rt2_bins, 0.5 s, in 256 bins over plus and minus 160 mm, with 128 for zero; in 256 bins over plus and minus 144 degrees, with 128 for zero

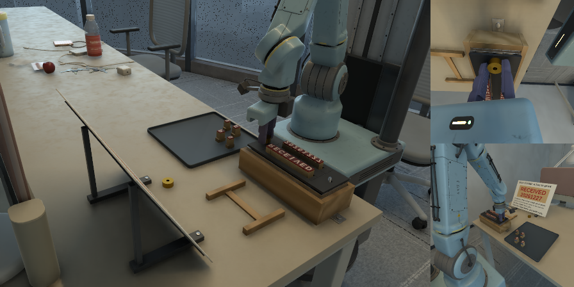R 386 111 836, 0 0 -100, -96 -29 0, 23. Camera 931 608 1211, -54 -69 -49, -80 59 5

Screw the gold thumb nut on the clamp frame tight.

0 130 136 128 128 128 79 191
